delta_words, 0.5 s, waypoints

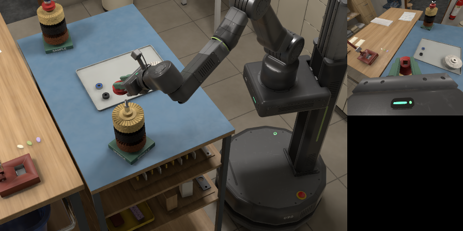R -195 1123 1168, -70 55 46, 56 0 83, 27. Base. Camera 1428, -1 74 67, 100 2 0

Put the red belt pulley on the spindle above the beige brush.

R right 16 down 10 near 31 tipaway 0 close 27 B500500500
